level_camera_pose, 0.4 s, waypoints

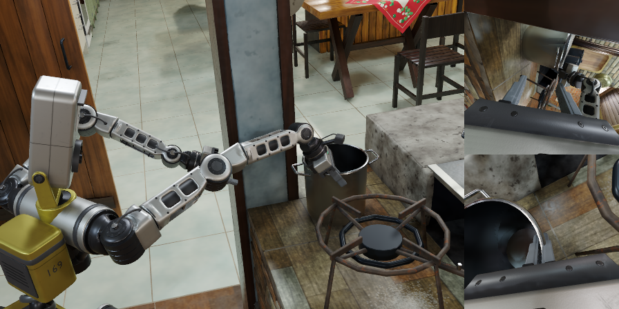R 248 844 1323, 57 82 -3, -6 1 -100, 4. L -68 815 1378, 93 35 -4, 35 -94 -1, 60. Camera 1016, -5 48 88, 99 10 0
R562711581557582497494501400004 L483704594593535496535406499060

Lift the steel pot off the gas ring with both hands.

R562711581557582496493500400044
